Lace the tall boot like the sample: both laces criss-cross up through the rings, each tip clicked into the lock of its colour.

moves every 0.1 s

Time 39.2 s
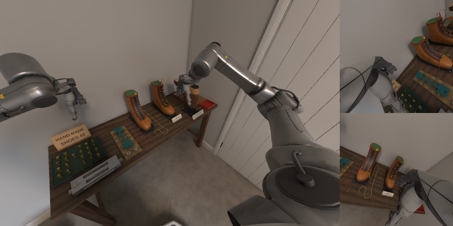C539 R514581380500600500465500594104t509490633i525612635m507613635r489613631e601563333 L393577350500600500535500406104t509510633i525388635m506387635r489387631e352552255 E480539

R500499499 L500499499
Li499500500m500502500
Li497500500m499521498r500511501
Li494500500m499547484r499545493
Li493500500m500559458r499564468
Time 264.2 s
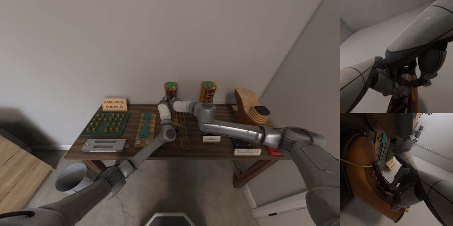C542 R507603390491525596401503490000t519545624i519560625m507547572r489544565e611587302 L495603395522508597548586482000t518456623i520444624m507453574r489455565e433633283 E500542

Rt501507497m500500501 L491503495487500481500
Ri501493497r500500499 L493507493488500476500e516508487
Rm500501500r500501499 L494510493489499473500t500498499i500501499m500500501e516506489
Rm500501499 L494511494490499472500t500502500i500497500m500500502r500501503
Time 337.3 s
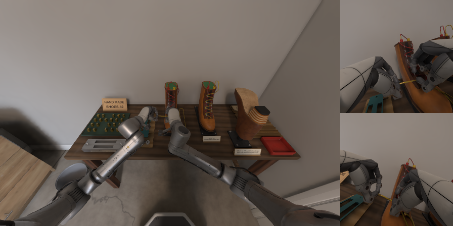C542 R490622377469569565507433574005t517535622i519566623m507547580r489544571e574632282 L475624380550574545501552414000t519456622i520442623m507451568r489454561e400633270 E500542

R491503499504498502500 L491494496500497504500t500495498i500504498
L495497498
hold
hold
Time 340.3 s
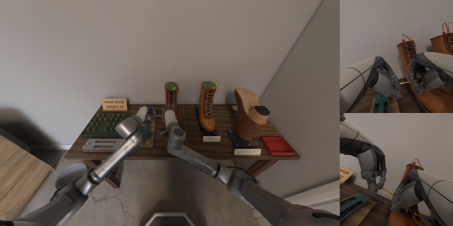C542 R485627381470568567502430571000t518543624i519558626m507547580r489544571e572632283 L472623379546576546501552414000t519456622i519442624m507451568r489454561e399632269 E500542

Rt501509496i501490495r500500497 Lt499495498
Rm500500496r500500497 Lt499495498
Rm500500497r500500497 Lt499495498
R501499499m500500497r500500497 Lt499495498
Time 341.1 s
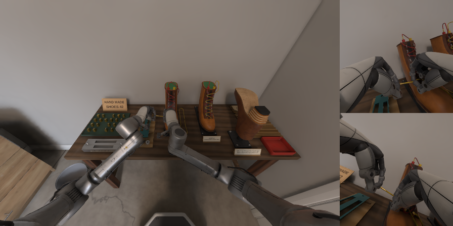C542 R487627381470568567502430571000t518544623i519556625m507547572r489544564e573632282 L472623379546576546501552414000t519456622i519442624m507451568r489454561e399632269 E500542

Rm500500497r500501497 Lt499492497i501507497
Rm500500497 Lt499491496i501508496
Rm500501498r500501498 Lt500490496i502509495r500500499
Rm500501498r499502499 Lt500493497i502507496
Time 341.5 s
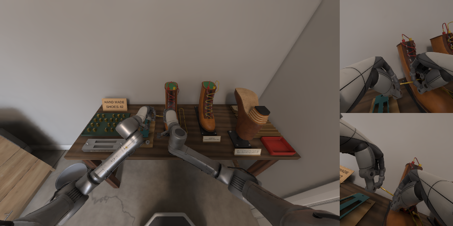C542 R487627381470568567502430571000t518544623i519556625m507548569r489545561e573632282 L472623379546576546501552414000t519456622i519442624m507451568r489454561e399632269 E500542

Lt500498499i501502499r499500500
Lt500501500i499500500r500500501
Li499499500
Lt500502500i499497500m500501502r501501502
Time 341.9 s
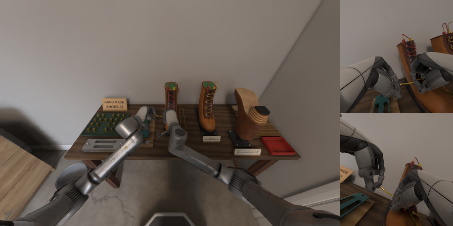C542 R487627381470568567502430571000t518544623i519556625m507548567r488547560e573632282 L472623379546576546501552414000t518457622i519442624m507451568r489454561e399632269 E500542

Lt499505500i499494500m500499504r500502505
Lt499507500i499492500m500500505r500503507
Lt499506500m499501504r500502507
Lm499503506r500501505
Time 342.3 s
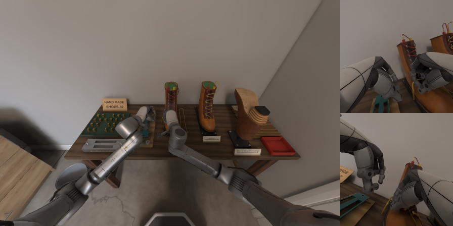C542 R487627381470568567502430571000t518544623i519556625m507548567r488547560e573632282 L472623379546576546501552414004t517463622i518435624m507451573r489457568e399632269 E500542

Lr500500503
L500498499m500500505r500500502
R501498499 L497497498m500500503
R501497499499500499500 L493495497500501501500i500501500
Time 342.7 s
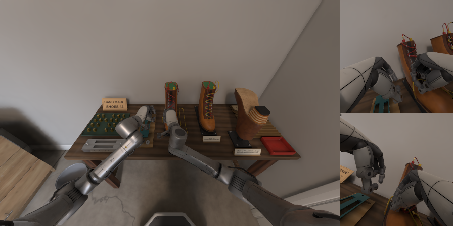C542 R487627381470568567502430571000t518544623i519556625m507548567r488547560e573632282 L471623379546576546501552414005t517464622i518433624m507453579r489457571e399632269 E500542

R502496498496499496500 L490494495502502503500m500499502
R501496498492497493500 L489493493504503507500m500499501
R500495499489492489500e516477527 L495496491508506512500
R499494499488487486500e522467535 L501498490512509518500
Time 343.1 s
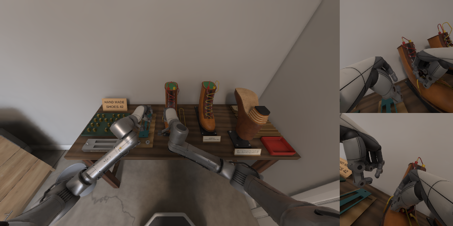C542 R487626381473575560495436577000t518544623i519556625m507548567r488547560e577627289 L467621377542577548494555417005t517464622i518433624m507453580r489457571e392629268 E500542

R500494499488484485500e524462536 L505500489515511522500
R499493499489483485500e522458536 L507501489516512523500
R499493500491482486500e520455534 L507502489515513523500
R499493501492481487500 L506502489515513523500
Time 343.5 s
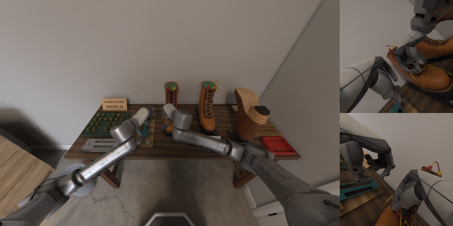C542 R487624380480590540460455580000t518544623i519556625m507548567r488547560e586610303 L469621373524576561458565436005t517464622i518434624m507453580r489457571e384623269 E500542

R499493501493480488500 L506502489515512523500
R498493500494480489500 L507502489516512523500
R498494500495479490500 L510503492516513523500
R498495501496477490500 L512504495515513524500
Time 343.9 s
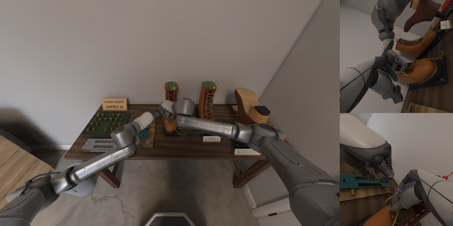C542 R486623380487595527431472566000t518544623i519556625m507548567r488547560e591591314 L472622369511565575427556461005t517464622i518434624m507453580r489457571e378617271 E500542

R499496501497475489500 L514503498515512524500
R499497501498475489500 L516503500515512523500
R499497501499475491500 L516504502515513523500
R499497500499475492500 L516503502515513523500e499475528
